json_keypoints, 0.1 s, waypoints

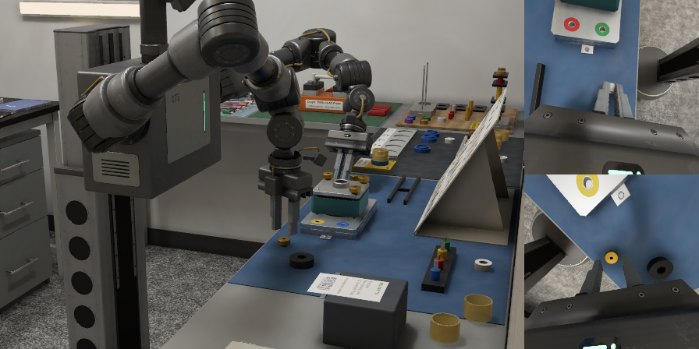R 417 -134 43, -1 0 -100, 92 -39 -1, 35. L 424 263 41, -5 -56 -82, -100 9 0, 10. Base. Camera 908 -1486 566, -36 89 -28, 93 37 0
{"right": {"points": [418.1, -134.1, 162.6, 392.1, -123.5, 42.8, 442.5, -144.6, 42.5]}, "left": {"points": [429.7, 330.3, 139.7, 408.8, 263.9, 40.8, 439.0, 261.2, 40.8]}, "base": [0.0, 0.0, 0.000]}

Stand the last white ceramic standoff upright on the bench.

{"right": {"points": [418.7, -134.6, 162.5, 392.6, -123.8, 42.7, 443.0, -145.0, 42.3]}, "left": {"points": [428.9, 298.8, 155.0, 407.7, 262.4, 41.7, 435.6, 257.2, 41.7]}, "base": [0.0, 0.0, -0.001]}
